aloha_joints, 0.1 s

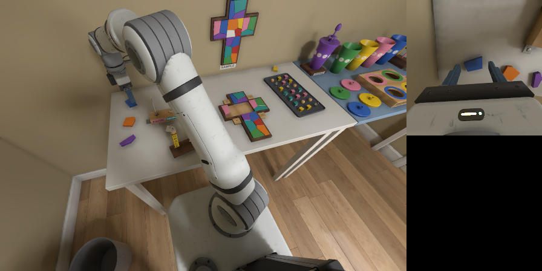R joints -26 35 77 0 67 101, 617 270 50, 0 0 -100, -97 -25 0, 66. Torso joints 307. Camera -8 129 527, 54 -18 -82, -31 -95 0
[-0.451, 0.618, 1.349, 0.001, 1.175, 1.767, 0.60, 0.307]

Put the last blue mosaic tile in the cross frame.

[-0.460, 0.634, 1.339, 0.005, 1.164, 1.775, 0.60, 0.307]
